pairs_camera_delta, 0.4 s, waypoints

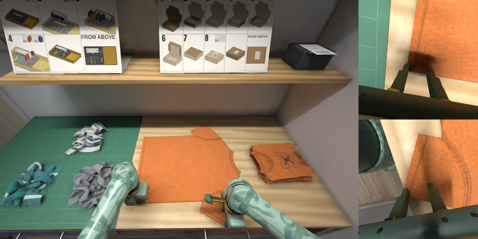R 180 374 583, 0 74 68, -1 -68 74, 38. L -173 333 626, 0 73 69, 100 0 0, 38. Base. Head 0 43. Camera 1468, 0 -73 -68

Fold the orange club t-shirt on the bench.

R: position x=+0 y=+2 z=+2 | L: position x=+0 y=+2 z=+2 | base forward=+0 left=+0 turn_left=+0.0 | head pan=+0.0 tilt=+0.1
